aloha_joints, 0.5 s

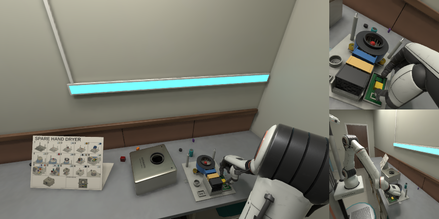R joints 57 17 122 52 45 -110, 447 -325 64, 5 15 -99, 99 -11 3, 21, tips 20 37 176, 22 96 177, 9 63 97, -14 59 86, -31 56 77. Torso joints 541. Base. Camera 30 132 776, 86 -21 -47, -24 -97 0
[0.995, 0.296, 2.125, 0.899, 0.793, -1.920, 0.15, 0.020, 0.037, 0.176, 0.022, 0.096, 0.177, 0.009, 0.063, 0.097, -0.014, 0.059, 0.086, -0.031, 0.056, 0.077, 0.541, 0.000, 0.000, 0.000]

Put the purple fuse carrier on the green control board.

[0.877, 0.128, 2.062, 0.721, 0.709, -1.401, 0.16, 0.021, 0.036, 0.177, 0.022, 0.097, 0.177, 0.009, 0.062, 0.104, -0.014, 0.057, 0.093, -0.030, 0.055, 0.085, 0.541, 0.000, 0.000, 0.000]
